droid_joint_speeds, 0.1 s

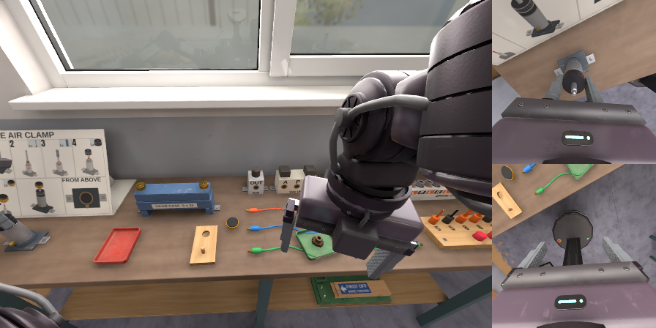R joints 164 23 -114 124 -54 60 -163, 304 -40 282, 0 0 -100, 0 -100 0, 110. L joints -10 121 -50 61 -43 54 66, 236 779 105, 1 0 -100, -14 -99 0, 42. Torso joints 643. Base. Camera 136 31 549, 76 24 -60, 31 -95 0

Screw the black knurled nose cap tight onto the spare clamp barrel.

[0.00, 0.00, 0.00, 0.00, 0.00, 0.00, 0.00, 0.00, 0.02, 0.02, 0.00, 0.05, -0.01, -0.06, 0.01, 0.71, 0.000, 0.000, 0.000, 0.00]
